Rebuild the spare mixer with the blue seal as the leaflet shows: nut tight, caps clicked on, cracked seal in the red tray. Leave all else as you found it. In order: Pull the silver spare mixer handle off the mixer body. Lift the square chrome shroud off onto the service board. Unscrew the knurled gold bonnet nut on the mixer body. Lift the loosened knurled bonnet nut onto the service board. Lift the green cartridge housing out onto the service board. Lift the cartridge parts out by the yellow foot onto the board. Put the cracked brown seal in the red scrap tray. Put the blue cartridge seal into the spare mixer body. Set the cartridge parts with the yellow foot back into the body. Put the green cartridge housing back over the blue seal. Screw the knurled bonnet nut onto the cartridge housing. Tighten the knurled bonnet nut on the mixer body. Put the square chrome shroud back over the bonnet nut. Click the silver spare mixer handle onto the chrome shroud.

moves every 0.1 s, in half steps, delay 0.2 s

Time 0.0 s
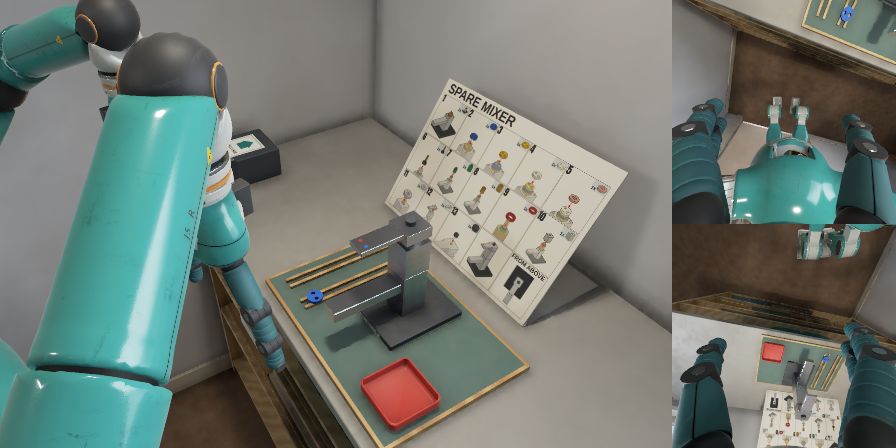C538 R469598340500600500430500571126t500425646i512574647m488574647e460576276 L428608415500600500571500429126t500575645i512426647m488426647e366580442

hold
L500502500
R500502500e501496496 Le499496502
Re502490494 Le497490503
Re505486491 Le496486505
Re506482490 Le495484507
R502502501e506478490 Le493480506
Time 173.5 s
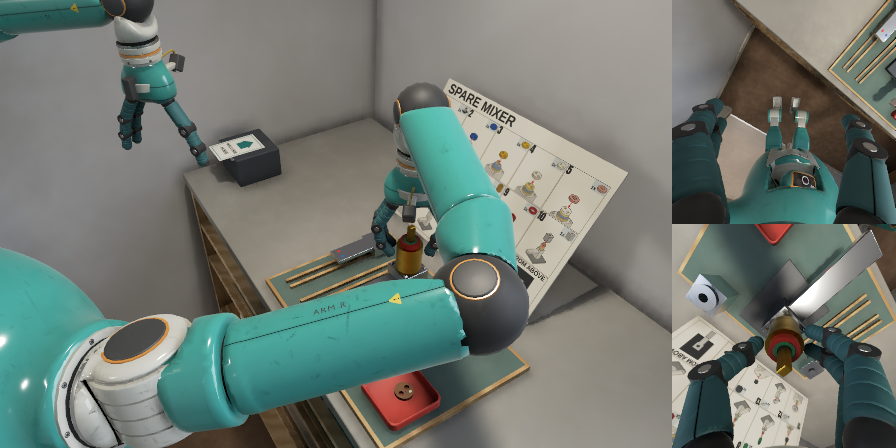C538 R524639412500600500400500507045t500469646i512530647m488530646e529594338 L426608440500600500590500455126t500575645i512426647m488426647e353563449

R498500499500384500500
R500500500500388500500t500505500i500496500m500496500
R500500500501400498500i500495500m500495500
R500500500500416500500t500505500i500495500
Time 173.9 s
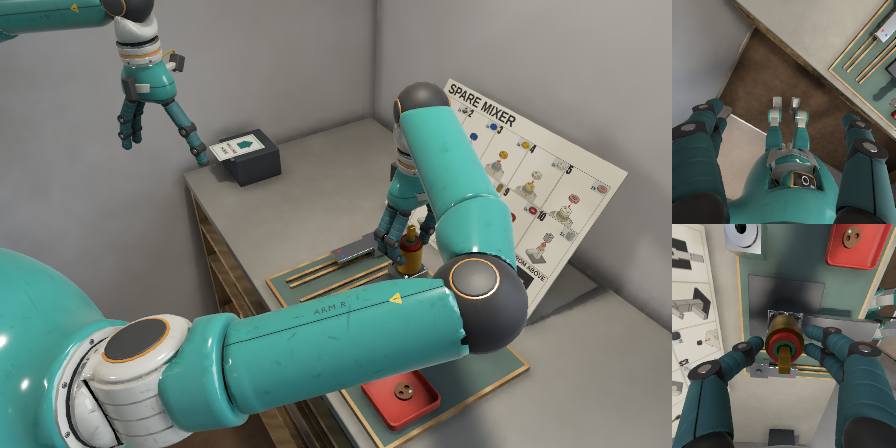C538 R524639412499600500430499429045t500469646i512530647m488530646e529594339 L426608440500600500590500455126t500575645i512426647m488426647e353563449

R500500500500442500500t500505500i500495500m500495500e499496502
R500500500500464500500t500501500i500499500m500500501
R498500499500482500500t500514495i500490497m500490497
Rt500527489i500480493m500480493
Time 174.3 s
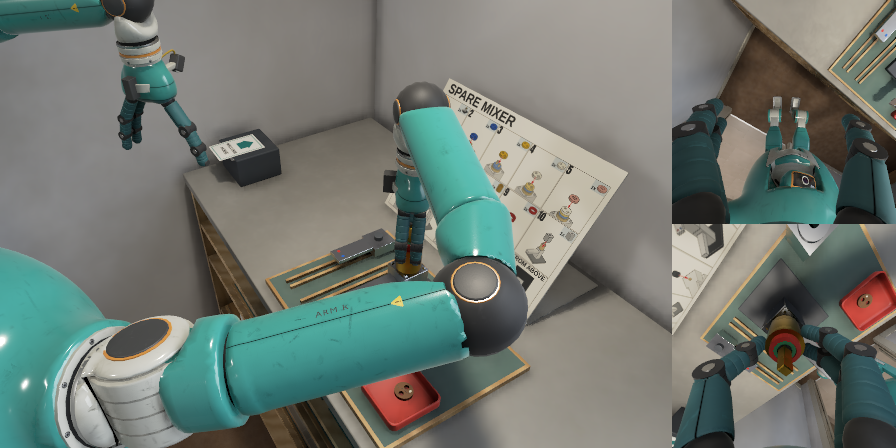C538 R524639412500600500484500401037t500473646i512526647m488526647e530595339 L426608440500600500590500455126t500575645i512426647m488426647e353563449

R500500500t500536482i500473489m500472489
hold
Ri500473490
hold
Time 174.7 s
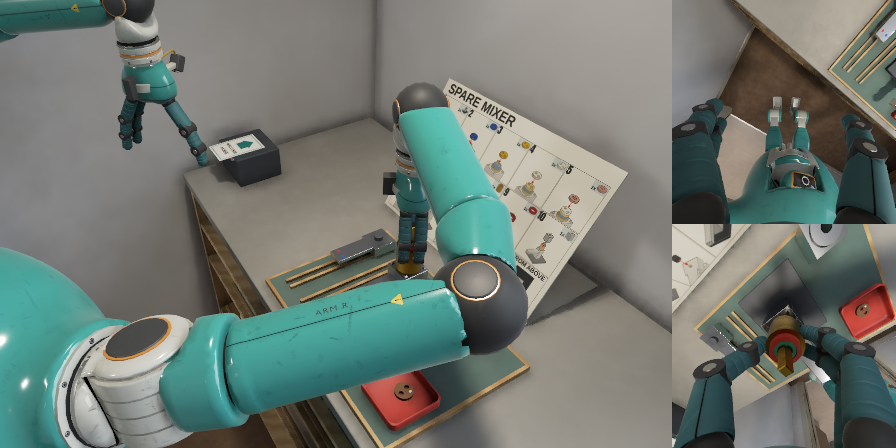C538 R524639412500600500492500400032t500475645i512524646m488525646e530595339 L426608440500600500590500455126t500575645i512426647m488426647e353563449

R500498500500514500500
R500498500500540500500
R501498498500568500500
R501498498501592498500
R501498498501606498500e498492493
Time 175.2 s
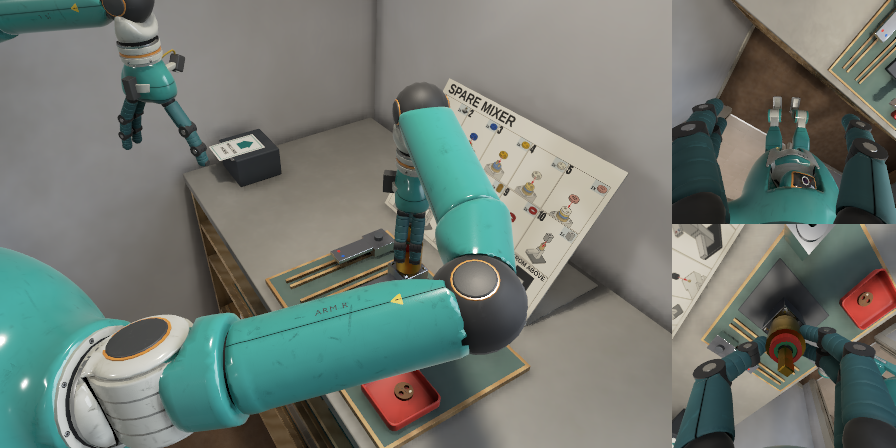C538 R524639412500600499472499404032t500475645i512524646m488525646e529595339 L426608440500600500590500455126t500575645i512426647m488426647e353563449

R501498498500608500500
R501498498500608500500
R499498497500610500500
R499498497501610498500
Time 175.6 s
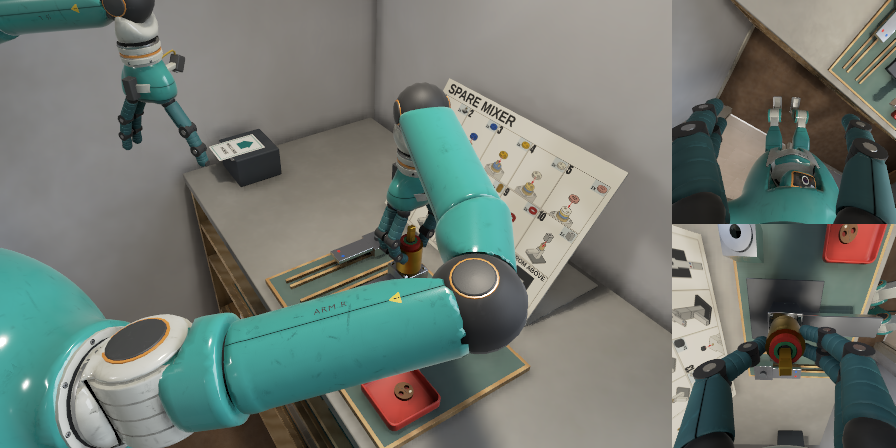C538 R524639412500600499413499451032t500475645i512524646m488525646e529594339 L426608440500600500590500455126t500575645i512426647m488426647e353563449

R499498497501608498500e499492497
R498498499500608500500
R498498499500610500500
R498498499500610500500
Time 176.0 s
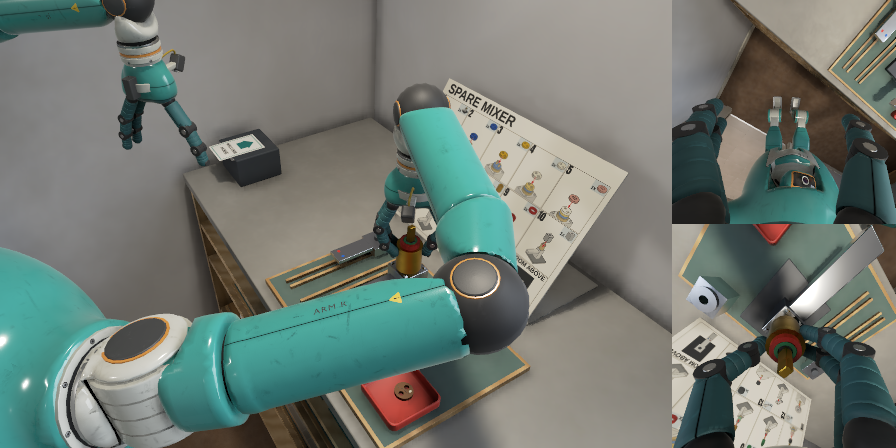C538 R524639412500600500405500530032t500475645i512524646m488525646e529593338 L426608440500600500590500455126t500575645i512426647m488426647e353563449

R498498499500608500500e498492499
R498498499500608500500
R498498499500610500500
R498498499500608500500
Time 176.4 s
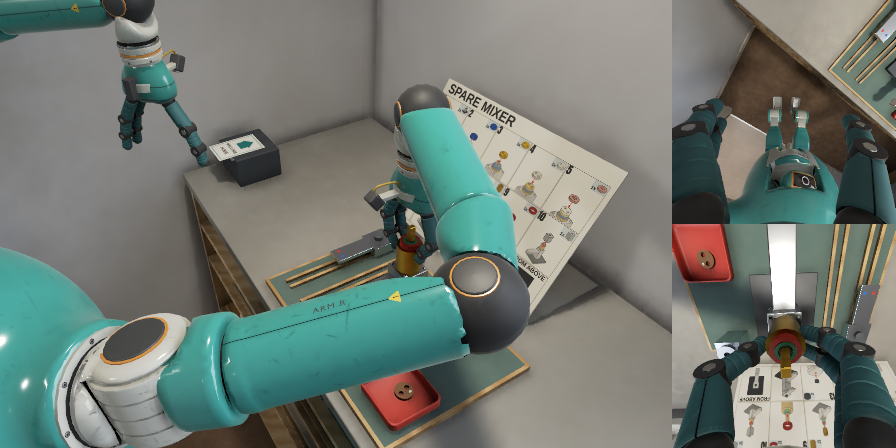C538 R524640412500600500457500590032t500475645i512524646m488525646e529592338 L426608440500600500590500455126t500575645i512426647m488426647e353563449

R497498501498608499500
R497498501498610499500e497492501
R497498501500610500500
R499498502500608500500
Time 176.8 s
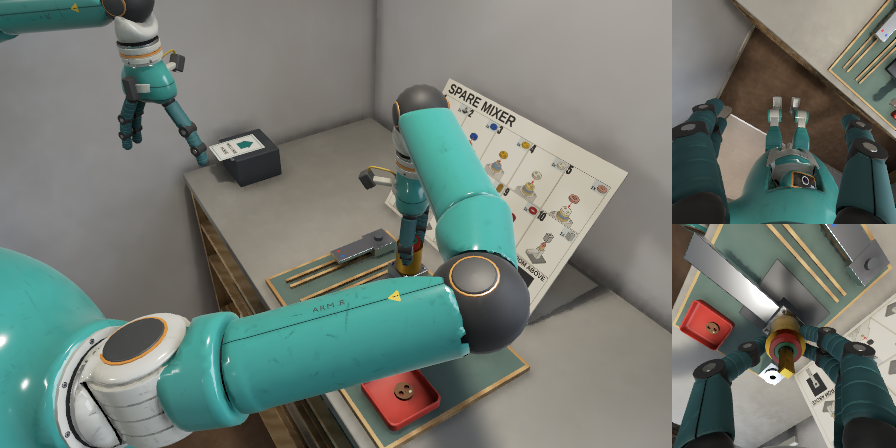C538 R524640412500600500537500593032t500475645i512524646m488525646e529592338 L426608440500600500590500455126t500575645i512426647m488426647e353563449

R499498502500608500500
R499498502500602500500
R499498502500590500500e498492499
R499498502500574500500m500472489
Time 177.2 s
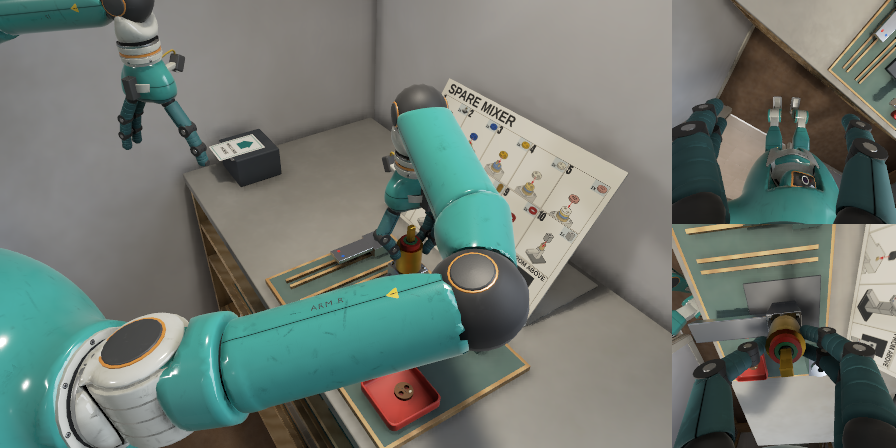C538 R524640412500600500593500537032t500475645i512524646m488525646e529591338 L426608440500600500590500455126t500575645i512426647m488426647e353563449

R500498500500560500500
R500498500499548502500
R500498500499538502500
R499498497500526500500
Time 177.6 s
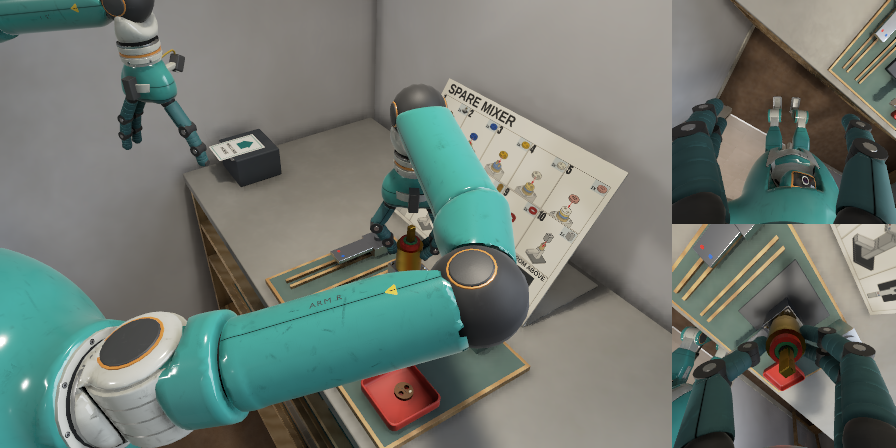C538 R524640412500600500599500487032t500475645i512524646m488525646e529590338 L426608440500600500590500455126t500575645i512426647m488426647e353563449

hold
Rt500533484i500476491m500470488
hold
hold
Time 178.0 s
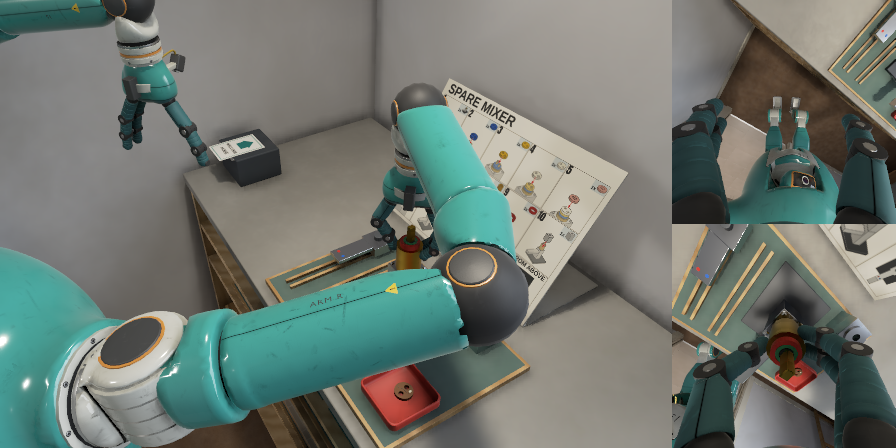C538 R524640413500600501596500474031t500476645i512522646m488526646e529590338 L426608441500600500590500455126t500575645i512426647m488426647e353563449

R498500493497516501500
R498500493497528501500
R498500493499522502500
Ri500478491m500468487
R497498490498504499500
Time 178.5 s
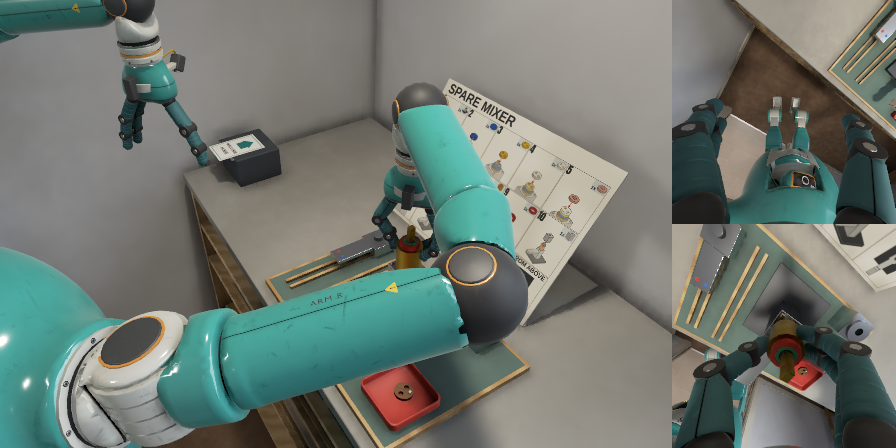C538 R524640413500600500593500463030t500476644i512521646m488527646e529590338 L426608441500600500590500455126t500575645i512426647m488426647e353563449

hold
hold
R495500492497514501500
R495500492499526502500
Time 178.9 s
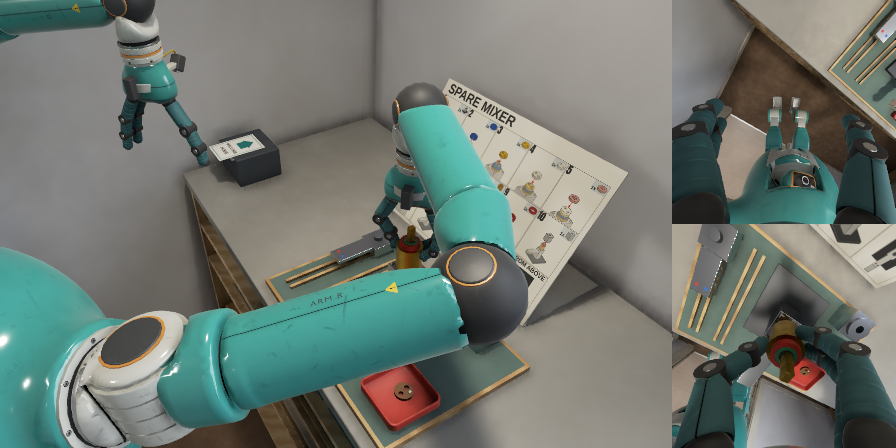C538 R524640413500600501592500461030t500476644i512520646m488526646e529590338 L426608441500600500590500455126t500575645i512426647m488426647e353563449

R495498490499520502500
hold
R495500492i500482492
hold
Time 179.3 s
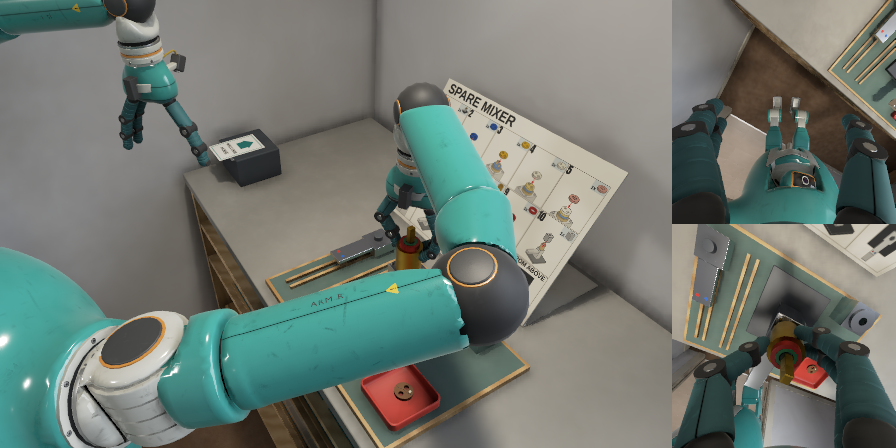C538 R524639413500600501587500450029t500477644i512519645m488527646e529590338 L426608441500600500590500455126t500575645i512426647m488426647e353563449

hold
R492498493497514501500
R492498493497526501500
R494500493500520500500
Rt500530486i500484494m500465486
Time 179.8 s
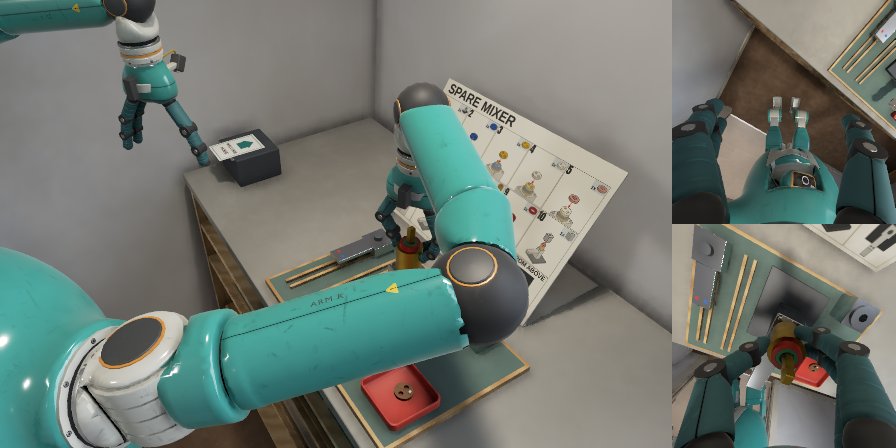C538 R524639413500600500583500445028t500478644i512518645m488528646e529590338 L426608441500600500590500455126t500575645i512426647m488426647e353563449

R493500491497502501500
hold
hold
Rt500523490i500490496m500473490
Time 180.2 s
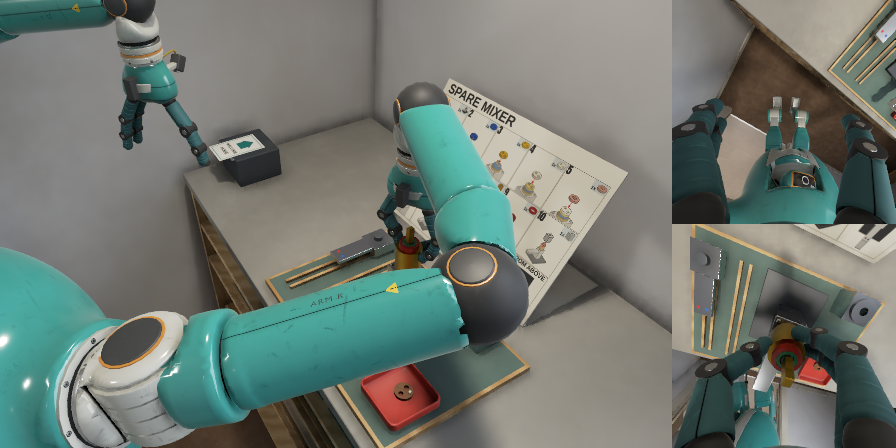C538 R525639413501600500580500440026t500478644i512516645m488528646e529590338 L426608441500600500590500455126t500575645i512426647m488426647e353563449

Rt500508498i500496499m500490498
Rt500499500i500501500m500501500
Rt500498500i500502500m500502500
Rt500497500i500502500m500502500
Rt500497500i500502499m500503500
Rt500495500i500507500m500504500
Rt500494501i500508500m500502500
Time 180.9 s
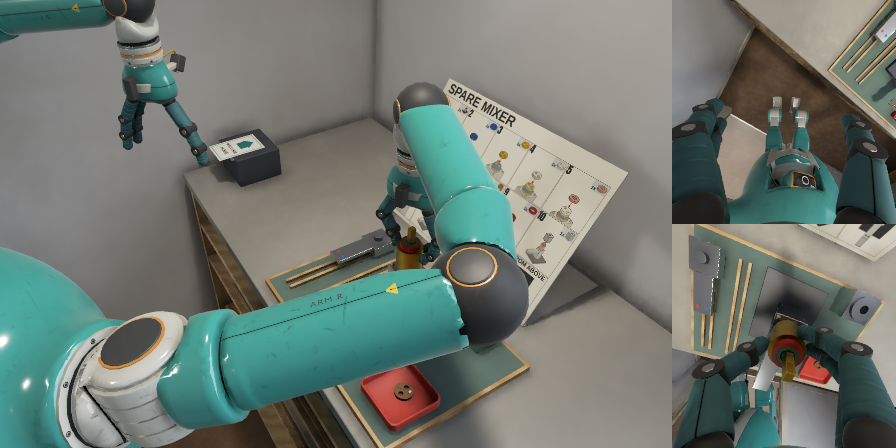C538 R524639413500600500579500439035t500474645i512523646m488531647e529590338 L426608440500600500589500455126t500575645i512426647m488426647e353563449

Ri500508501m500499500
Rt500498501i500506501m500497500
Ri500501500
Ri500499500
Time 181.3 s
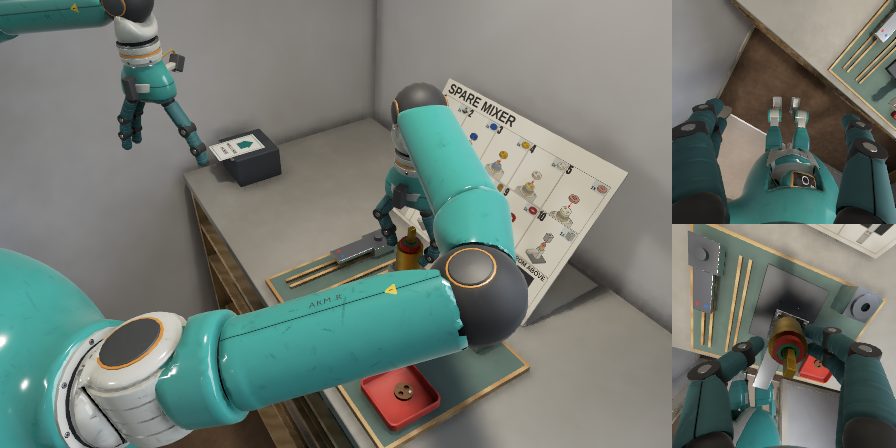C538 R524639412500600500580500440046t500469645i512531646m488533647e529590338 L426608440500600500590500455126t500575645i512426647m488426647e353563449

Ri500498500
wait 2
R500500500500472500500
R500500500500442500500e499496497
R500500500500418500500
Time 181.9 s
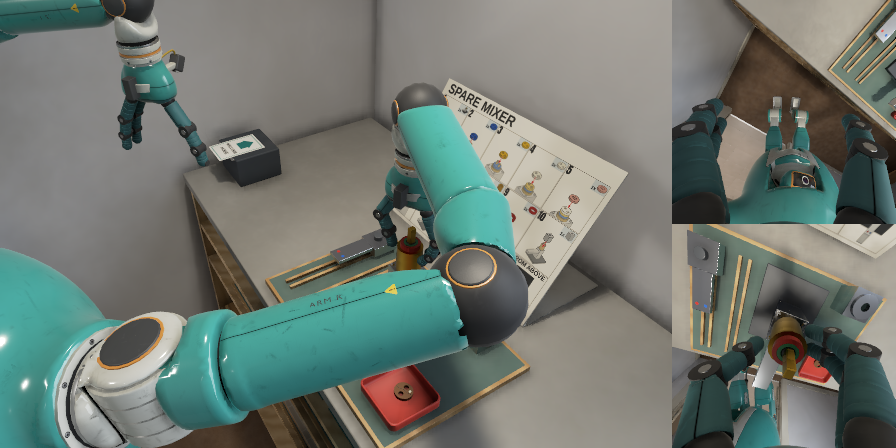C538 R524639412500600500581500442045t500469646i512531647m488531647e529590338 L426608440500600500590500455126t500575645i512426647m488426647e353563449

R498500499502402501500t500505500i500496500m500496500
R498500499500406500500i500495500m500495500
R501500498500422500500t500505500i500495500m500495500
R500500500500444500500t500505500i500495500m500499500
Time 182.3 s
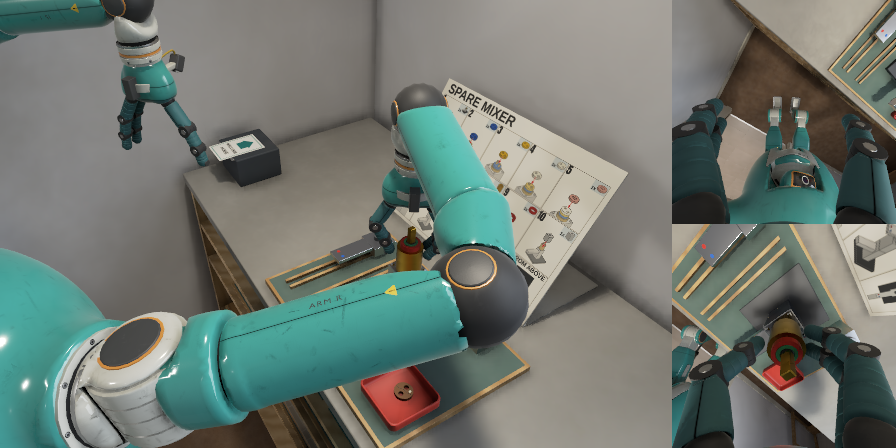C538 R523640412500600500600500502041t500471646i512529647m488529647e529591338 L426608440500600500590500455126t500575645i512426647m488426647e353563449

R500500500500464500500t500501500i500495500
R502500501500482500500i500495500m500501500
R503500499t500502499i500499500m500499500
Rt500516495i500491497m500489497
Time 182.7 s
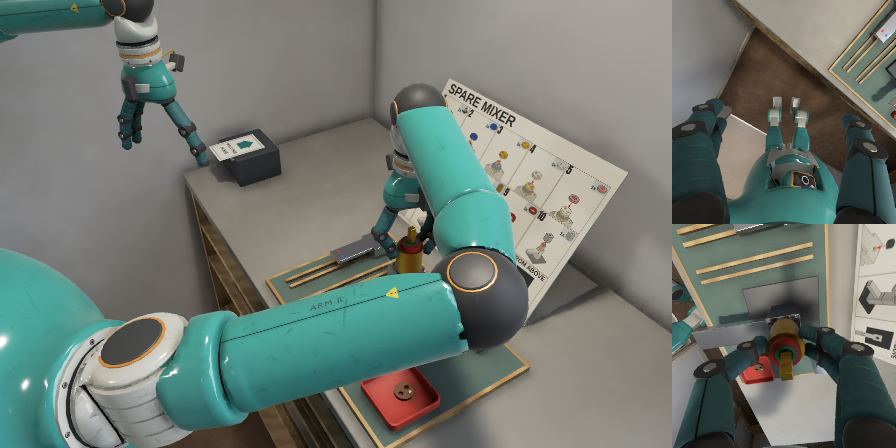C538 R523639412500600500592500538036t500473646i512524647m488528647e529591338 L426608440500600500590500455126t500575645i512426647m488426647e353563449

Rt500530488i500482493m500478493
R503500499500502500500t500538481i500474489m500472489
R503500499500512500500
R503498499500524500500i500475490m500472490
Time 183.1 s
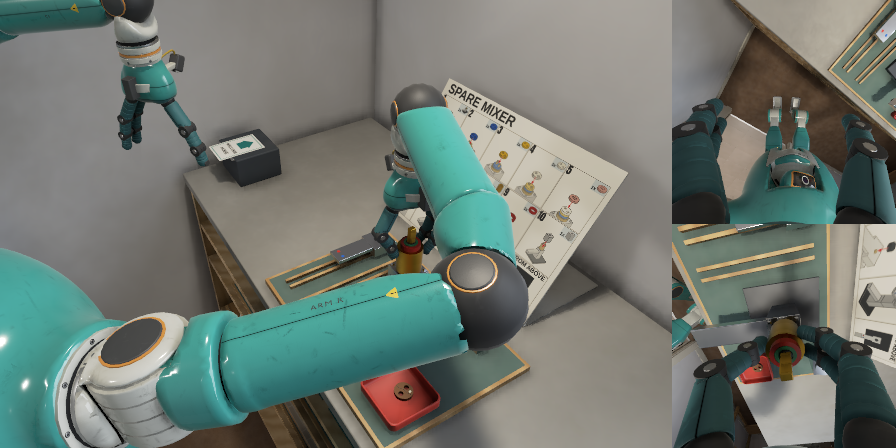C538 R523640412500600500592500539032t500475645i512522646m488526646e529591338 L426608440500600500590500455126t500575645i512426647m488426647e353563449

R503498499500532500500t500535482e498492499
R503498497500534500500m500471489
R504498495498532499500
R504500495498528499500
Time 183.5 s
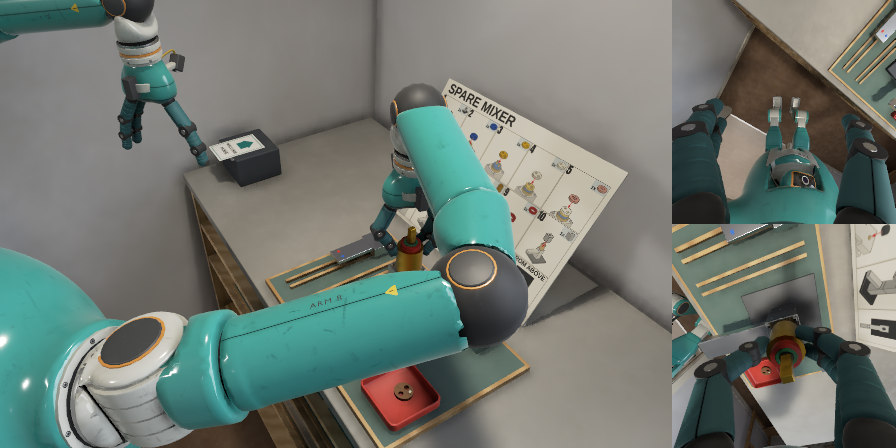C538 R523640413500600500597500523030t500476645i512520646m488527647e529591338 L426608441500600500590500455126t500575645i512426647m488426647e353563449

R502500494500522500500
R501498492500516500500t500532484i500481492m500469488
hold
Rm500467487
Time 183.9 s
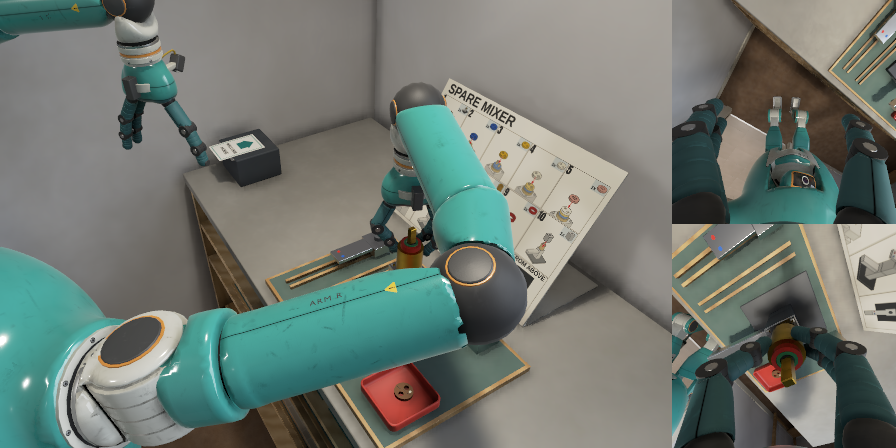C538 R523640413500600501600500506026t500479644i512515645m488528647e529591338 L426608441500600500590500455126t500575645i512426647m488426647e353563449

hold
hold
R500498489497514501500
R500498489497526501500
R499498491499530502500
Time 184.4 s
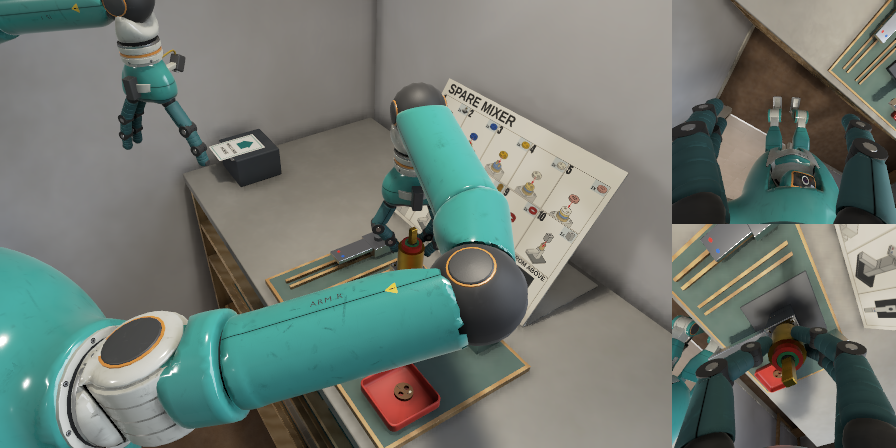C538 R524640413501600501600499504026t500479644i512515645m488528647e529591338 L426608441500600500590500455126t500575645i512426647m488426647e353563449

R497498490499532502500
R495500490497530501500t500529485m500462485
R495500490497524501500t500527486i500492497m500459483
R494500489499518502500i500496499
